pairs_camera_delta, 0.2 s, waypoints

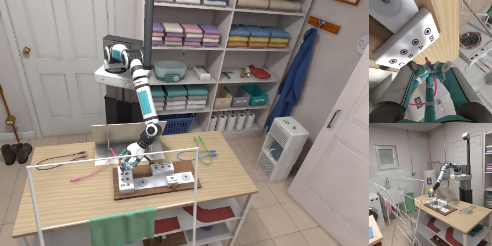R -318 228 1281, -64 76 13, -67 -48 -57, 9, tips 0 -11 145, 11 -4 145, 9 10 145, -9 9 145, -11 -3 145. Base. Camera 1096, 12 -81 -57

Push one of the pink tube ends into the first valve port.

position x=+28 y=+23 z=+14 rotation rx=+2.8 ry=-15.0 rz=+6.6 grip=-9 thumb thumb_x=+0 thumb_y=+2 thumb_z=-1 index index_x=-4 index_y=+1 index_z=-2 middle middle_x=-5 middle_y=-4 middle_z=-3 ring ring_x=+5 ring_y=-4 ring_z=-3 little little_x=+4 little_y=+1 little_z=-2 | base forward=+0 left=+0 turn_left=+0.0
